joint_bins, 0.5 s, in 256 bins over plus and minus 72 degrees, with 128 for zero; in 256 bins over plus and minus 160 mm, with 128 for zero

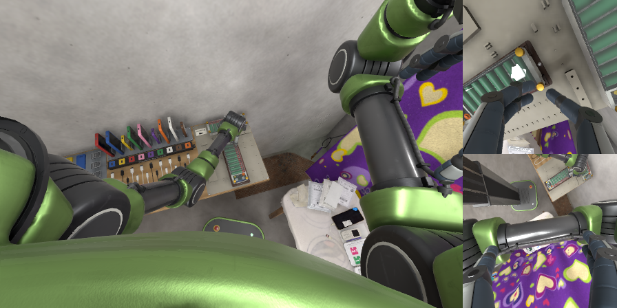R joints -3 76 130 -2 114 2, 271 -207 1622, 0 0 -100, 100 0 0, 126, tips 0 -75 146, 12 74 147, -12 74 147. L joints -18 17 66 -7 -49 -169, 579 69 908, -12 4 -99, 98 -17 -12, 17, tips 0 18 146, 12 -16 147, -12 -17 147. Torso joints 832. Base. Head 10 66. Camera 93 10 1814, 40 7 -91, 17 -99 0

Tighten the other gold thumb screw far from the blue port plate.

128 128 128 128 128 128 255 128 128 128 128 128 128 128 128 128 128 128 128 127 128 131 31 128 127 128 128 128 128 128 129 128 128 128 128 128 128 128
